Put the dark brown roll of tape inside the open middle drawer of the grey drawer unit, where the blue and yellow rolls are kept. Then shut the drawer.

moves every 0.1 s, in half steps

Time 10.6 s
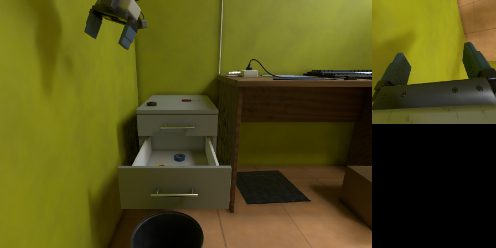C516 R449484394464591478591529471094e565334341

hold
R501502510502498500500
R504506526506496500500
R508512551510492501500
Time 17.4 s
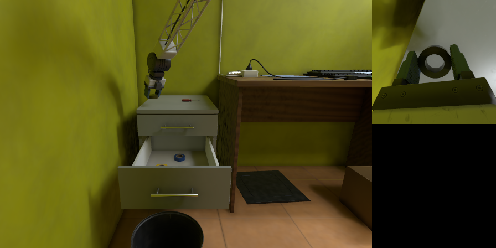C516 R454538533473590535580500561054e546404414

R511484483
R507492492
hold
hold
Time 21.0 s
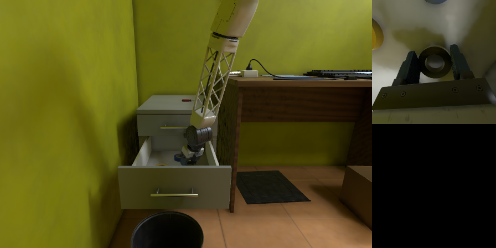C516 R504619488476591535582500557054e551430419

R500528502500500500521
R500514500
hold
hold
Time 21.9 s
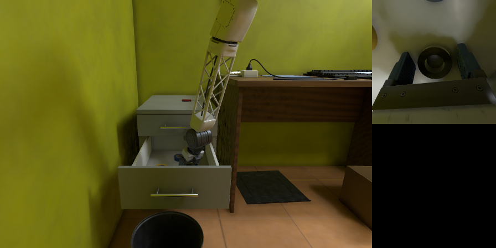C516 R504623488476591535582500557075e551433420

R500466496
R499436492
R499416488500500500460
R498402480500498500460
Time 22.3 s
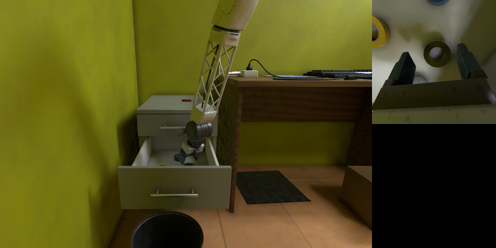C516 R504611487476591535582500557075e552422417

R498400470500498500460
R495402456500496500500
R495410441498494500500
R492426423498492500460
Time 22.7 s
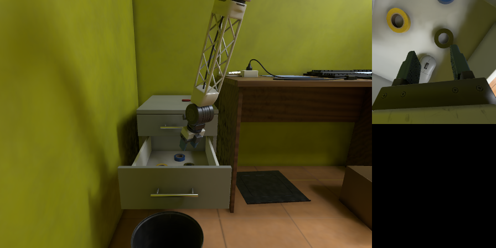C516 R503593479475590534581500559054e555403408

R489442409500490498460
R488460399500490498468
R488472395498490500500
R486486393498490500500
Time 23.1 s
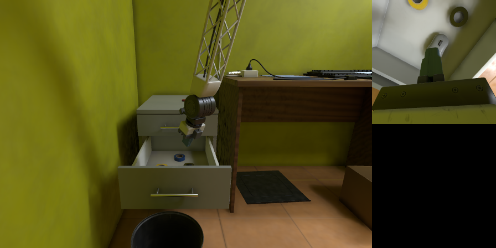C516 R501581460473591533577500564000e553391396

R484492390500488500500
R487496389500488500500
R487496389500488500500
R484496390500488500500e470478450
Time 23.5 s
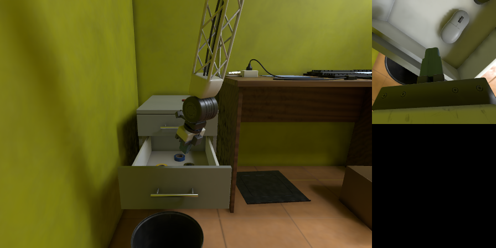C516 R499579434470591530570500571000e548386384

R486496391498490500500
R486500391498490500500
R486508393500490500500
R488530401500492502500
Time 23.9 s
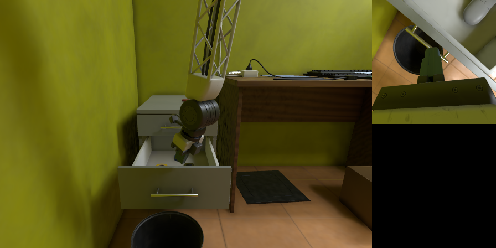C516 R496579412468591527565500576000e542383373

R489556413500494502500
R491580441500498500500
R495598467500502500500
R499606492500506500500
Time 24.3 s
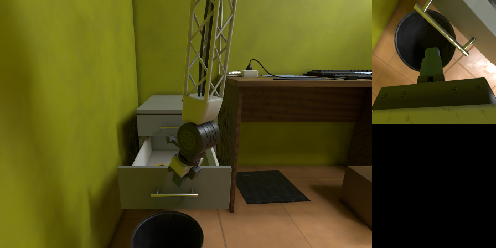C516 R494592399468591527563500577000e532395370

R500604504500506500500
R501592508500506500500
R501576510500506500500
R501556508
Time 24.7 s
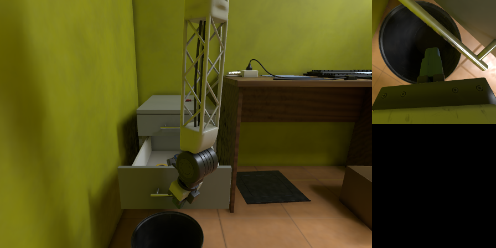C516 R494614399469591528567500574000e525414375

R500536504500502502500
R500518500
hold
R500500500
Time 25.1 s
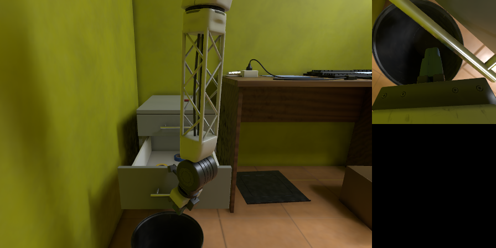C516 R494619400469591529568500573000e524419376

hold
hold
R501500514
R500500528500502500500
R501500544
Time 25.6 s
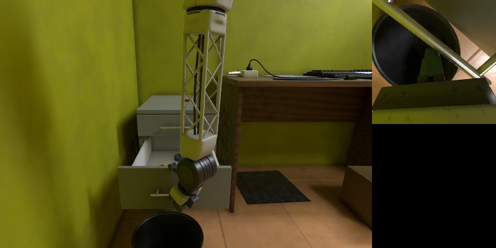C516 R494619404469591529568500573000e525419378

R500500554500504500500
R500500578502508500500
R501498596502510500500
R500498608502510502500
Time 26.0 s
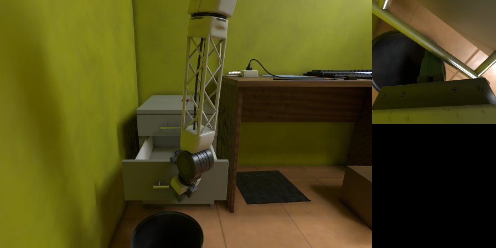C516 R494619420470590531572500569000e529420386

R501498610502510502500
R501498612502512500500
R501498612502512500500
R499498610502512502500
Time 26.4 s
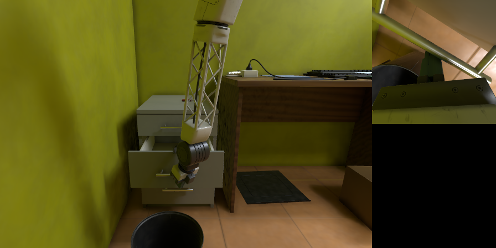C516 R494620443472590534577500563000e535423397

R501496610504510502500
R501496612504510502500
R501498610502510502500
R499498610502512502500
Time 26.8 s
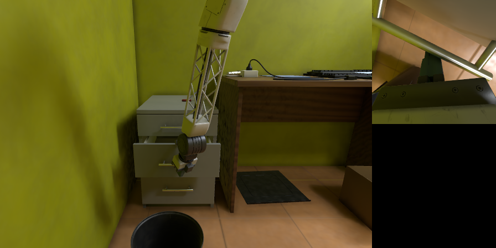C516 R494619466473589538582500558000e541427407

R500498604504512502500
R501498594504510502500
R502498578502506500500
R501498564502504500500
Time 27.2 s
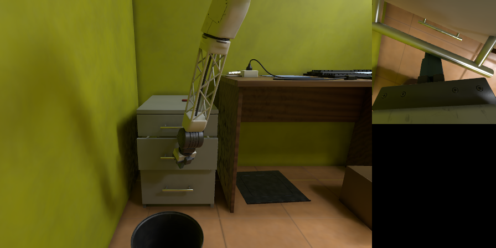C516 R494619483475588541585500553000e544432415

R500498550502504500500
R499500540
R500500530500502502500
R501500516
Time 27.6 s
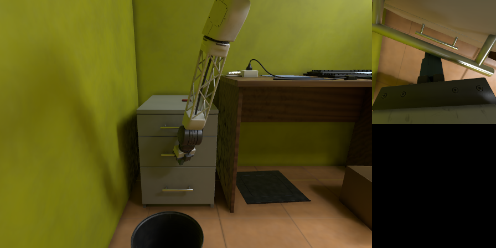C516 R494619492475588541586501551000e546434418

R502500506500502500500
hold
hold
hold
R501496490
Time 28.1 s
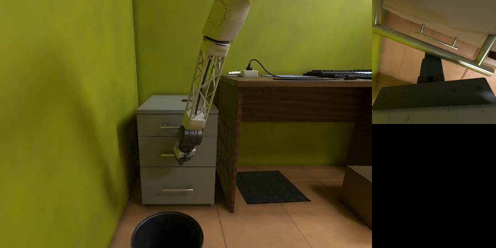C516 R494619492476588542587500550000e545434418

R500492470500498500540
R499486440498496498540
R500474420496496498540
R499456414496496498540
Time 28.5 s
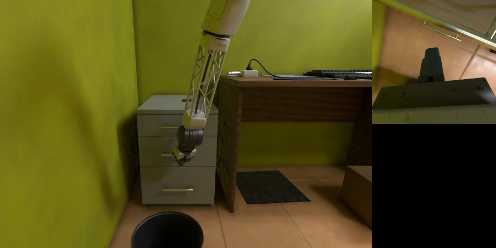C516 R494616482476588540586500552003e544428414

R499446416496496498540
R500446426496496498540
R501450440496496498540
R499462458496498498540
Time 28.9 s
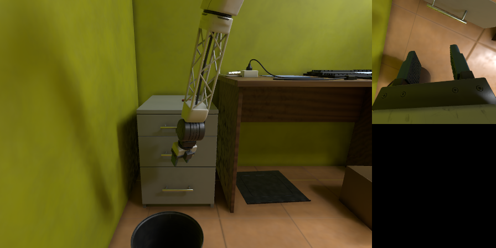C516 R494605466476589538584500554061e543414405

R500476472498500500533
R501490486
hold
hold
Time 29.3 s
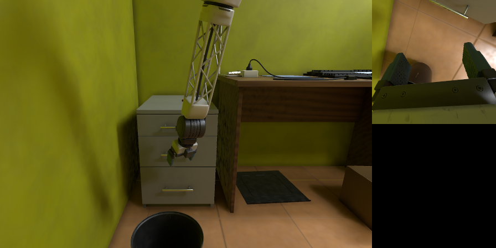C516 R494602463476590537584500554094e543411403

hold
hold
hold
hold
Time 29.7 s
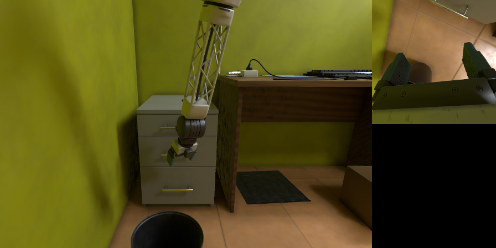C516 R494602463476590537584500554094e543411403

hold
hold
hold
hold
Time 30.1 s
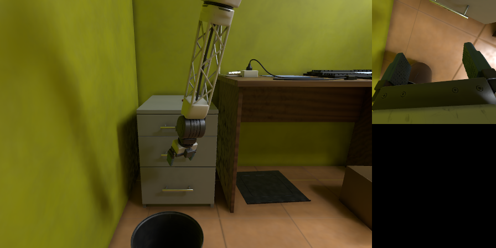C516 R494602463476590537584500554094e543411403

done
